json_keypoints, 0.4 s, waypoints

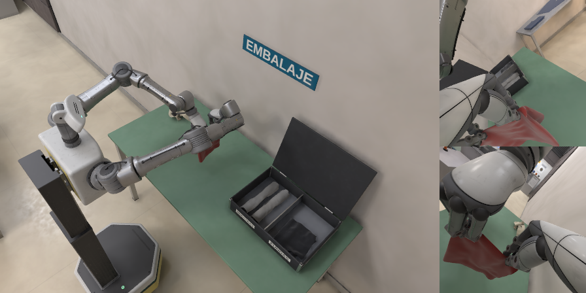R 753 -152 308, 3 -1 -100, 1 100 -1, 0, tips 17 42 135, 29 52 135, 8 56 136, -11 51 131. L 636 -153 308, 8 0 -100, 1 100 0, 0, tips 17 -40 136, 22 -54 135, 9 -55 137, -11 -51 132. Base. Camera -152 -1094 1603, 47 47 -75, 72 -69 2
{"right": {"points": [749.5, -151.0, 428.4, 753.1, -161.8, 308.6, 753.3, -141.8, 308.4], "thumb": [17.0, 41.6, 135.2], "index": [29.1, 52.3, 135.1], "middle": [8.1, 56.3, 136.4], "ring": [-11.3, 51.4, 131.4]}, "left": {"points": [626.7, -152.8, 427.6, 636.1, -142.8, 308.0, 635.9, -162.8, 308.0], "thumb": [16.7, -40.0, 135.5], "index": [21.8, -53.9, 135.5], "middle": [9.4, -55.1, 137.2], "ring": [-11.4, -51.3, 131.6]}, "base": [0.0, 0.0, 0.000]}

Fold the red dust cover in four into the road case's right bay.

{"right": {"points": [749.6, -153.4, 428.1, 753.2, -164.1, 308.2, 753.4, -144.1, 308.1], "thumb": [20.8, 73.8, 120.3], "index": [20.3, 36.8, 127.8], "middle": [6.0, 44.4, 130.3], "ring": [-11.3, 52.0, 131.3]}, "left": {"points": [626.6, -155.3, 427.4, 636.0, -144.9, 307.7, 635.8, -164.9, 307.7], "thumb": [20.7, -73.9, 121.3], "index": [20.4, -36.1, 127.6], "middle": [6.0, -42.4, 130.4], "ring": [-11.4, -51.9, 131.5]}, "base": [0.0, -48.5, 0.000]}
